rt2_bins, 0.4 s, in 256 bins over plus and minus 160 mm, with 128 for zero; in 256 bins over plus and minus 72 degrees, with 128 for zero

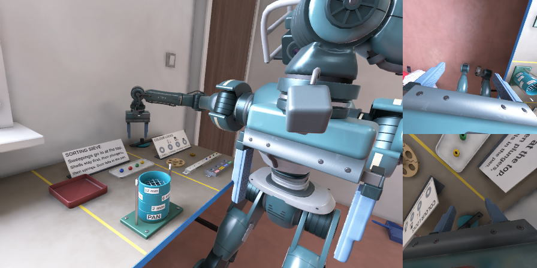R 140 -680 108, -3 -4 -100, 91 -42 -1, 68. L 457 151 290, 0 0 -100, 0 -100 0, 110. Base. Camera 685 210 439, -72 -63 -28, -67 73 10

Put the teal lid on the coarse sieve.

0 78 73 113 131 127 133 124 128 128 128 128 128 128 0 128 128 128
